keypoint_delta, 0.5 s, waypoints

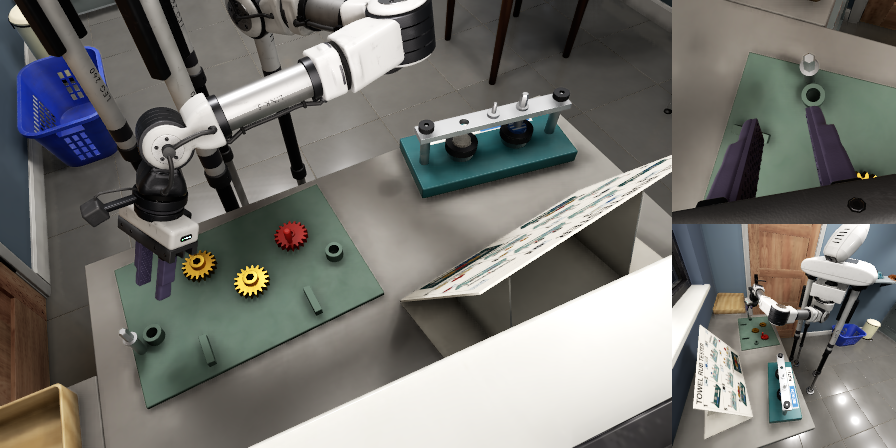R -326 602 357, -31 85 -43, -80 1 60, 34. Camera 1580, -8 80 59, 100 10 0

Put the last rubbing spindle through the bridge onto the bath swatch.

R451534457470498509486498527
